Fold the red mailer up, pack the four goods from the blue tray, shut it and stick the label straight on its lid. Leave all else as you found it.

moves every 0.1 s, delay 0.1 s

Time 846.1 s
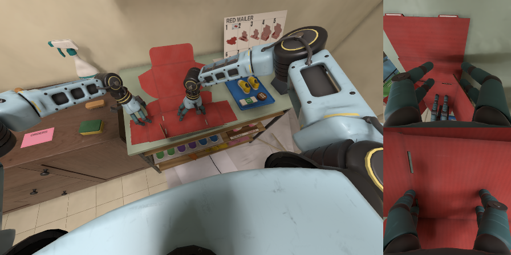C560 R502638351499600500406500466111t518434631i519566631m481566631r481434631e573548329 L447632339531595502472507596049t519533631i519467631m481467631r481534631e406550277 E483561

L537495489512500503500t500510500i500490500m500490500r500511500e481487481
L539502489513501504500t500505500i500494500m500495500r500508500
Rt501502502 L540507493510501506500t500504500i500495500m500495500r500509500
L539509499505500508500t500505500i500494500m500495500r500509500
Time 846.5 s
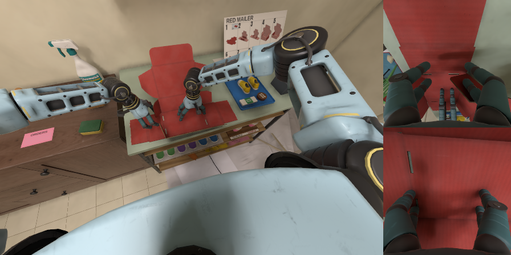C560 R502639352499600501406499466111t518434630i519566631m481566631r481434631e572548329 L457630335527595515472493596064t519540631i519460631m481460631r481542631e407546277 E483561

L536510504499500509500t500507500i500493500m500493500r500510500
L532511507495499509500i500494500m500493500
Rt500503501i500494503 L527512507493499508500t500510500i500489500m500486500r500512499
L522513506493499507500t500506500i500493500m500489499r500508499
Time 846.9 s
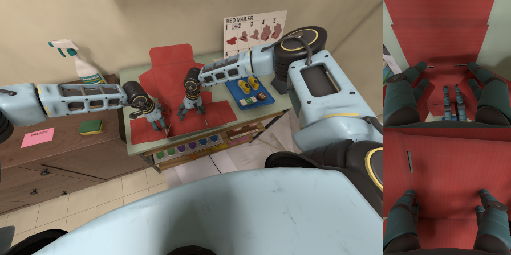C560 R502639352499600501406500466111t519434631i519566631m481566631r481434631e572548329 L468633336518597515472490596076t519547631i519454631m481454631r481552631e417546285 E483561

Rm500496501 L517513505494500505500t500514500i500486500m500479498r500517498
L513511504495500503500m500482497r500514498
L508508504496500502500m500484497r500512498
Rt499502501i500493502 L504505502498500501500t500496500i500504500m500503500r500495501
